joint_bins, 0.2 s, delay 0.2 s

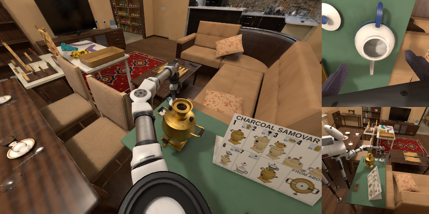R joints -23 91 93 50 76 86 -102, 907 -71 119, -6 -19 -98, 97 -26 -1, 110. Torso joints 565. Base. Camera 251 5 659, 70 4 -71, 6 -100 0

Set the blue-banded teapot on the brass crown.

129 128 128 126 128 129 129 255 128 128 128 128
